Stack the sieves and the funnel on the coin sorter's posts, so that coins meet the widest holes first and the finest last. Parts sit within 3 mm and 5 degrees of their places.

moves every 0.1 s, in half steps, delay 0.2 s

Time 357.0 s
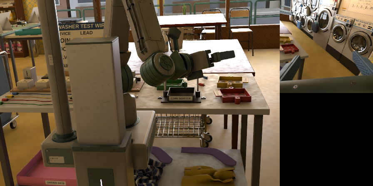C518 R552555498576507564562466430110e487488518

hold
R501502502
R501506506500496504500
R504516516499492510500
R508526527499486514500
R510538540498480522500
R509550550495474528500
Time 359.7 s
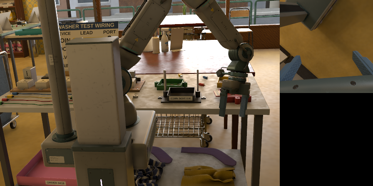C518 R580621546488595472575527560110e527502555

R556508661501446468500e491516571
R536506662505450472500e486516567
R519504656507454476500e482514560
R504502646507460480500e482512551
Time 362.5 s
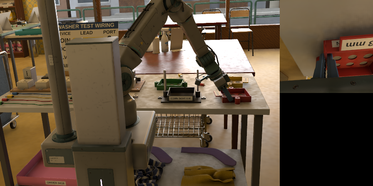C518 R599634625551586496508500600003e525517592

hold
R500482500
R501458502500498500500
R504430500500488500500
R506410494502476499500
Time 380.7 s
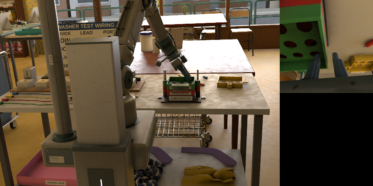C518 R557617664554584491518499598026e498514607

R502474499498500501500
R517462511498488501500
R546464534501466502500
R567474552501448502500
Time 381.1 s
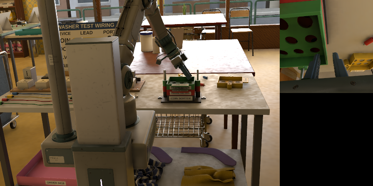C518 R557614664554584490517500598026e498513606

R573486558501438502500
R571496559502432499500
R567502557502430499500
R562506555503430501500
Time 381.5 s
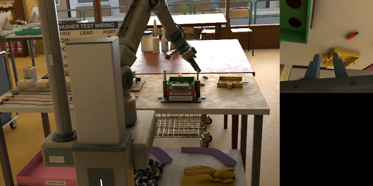C518 R571609674553584511479500598026e506513602

R559510554503432501500
R560516552503432501500
R560522552503430501500
R563526552503432501500
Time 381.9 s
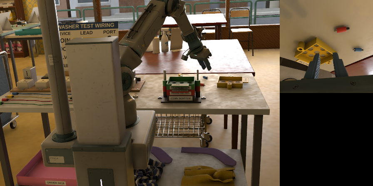C518 R584611686542584535435501576026e523519597

R565532556504436500500
R557538546504448500500
R539540526503470501500
R518530513503488501500
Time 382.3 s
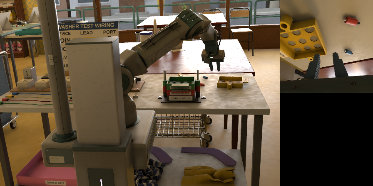C518 R597617697521584550407501538026e545541591

R504516507
R501506502500500500500
hold
hold
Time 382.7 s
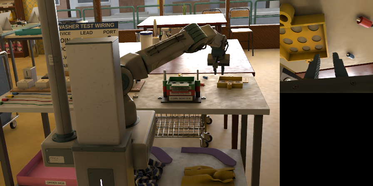C518 R601622699516584552404500529026e549556593

R498508501
R498518501
R498530501
R498534501
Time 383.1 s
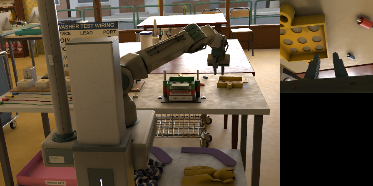C518 R601623699516584552404500529026e549556594

R498534501
R500532500e505522497
R500526500
R502522499
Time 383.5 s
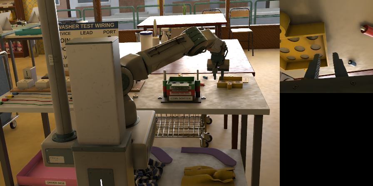C518 R600630699516584552404500529026e549559594

R500510500
hold
hold
R500500500500500500474
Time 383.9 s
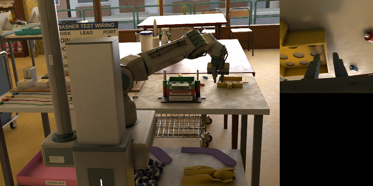C518 R601634699516584552404500529026e550562594

hold
hold
hold
hold
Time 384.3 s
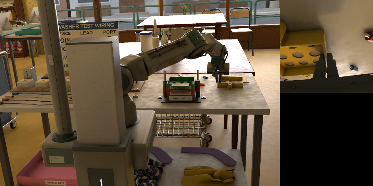C518 R601634699516584552404500529003e550562594

hold
R500480500
R497456499500502500500
R493424499500512500500
R480408497500522500500
R458404491500534500500
